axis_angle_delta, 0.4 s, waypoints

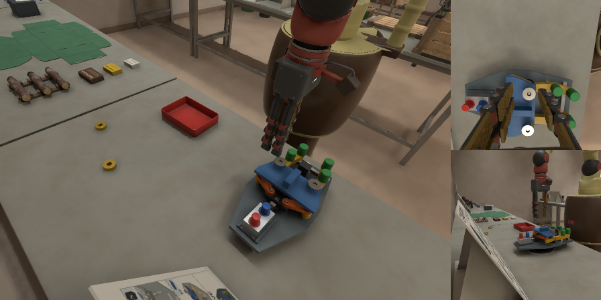R 536 103 172, 0 -1 -100, -100 2 0, 41. Base. Camera 927 226 504, -60 -39 -70, -61 79 8

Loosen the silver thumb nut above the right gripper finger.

position: 0.3 1.6 -1.1; rotation: 0.15 0.02 -0.99 4.0
base: 0.0 0.0 0.0
